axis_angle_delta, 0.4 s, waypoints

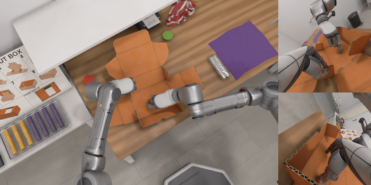R 623 -35 15, 45 -6 -89, 16 99 1, 58, tips 10 0 134, 13 101 135, 7 47 79, -11 43 70. L 722 66 68, 18 -13 -98, 18 98 -10, 0, tips 17 -42 134, 21 -56 136, 7 -47 72, -11 -44 64. Base. Camera 362 193 1136, 29 -14 -95, -53 -85 -3

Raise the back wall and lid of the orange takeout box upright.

right position: 0.2 -0.3 -1.5; rotation: -0.66 0.58 -0.48 1.9; gripper: 5.6; thumb: -0.1 0.1 0.0; index: 0.3 0.0 0.1; middle: 0.0 0.0 0.0; ring: 0.0 0.0 -0.1
left position: -3.2 0.6 -1.5; rotation: -0.27 -0.95 0.14 3.2; gripper: 0.0; thumb: 0.2 -1.7 -0.6; index: 0.0 1.8 -0.8; middle: 0.0 0.0 -0.3; ring: 0.0 -0.1 -0.3
base: 0.0 0.0 0.0
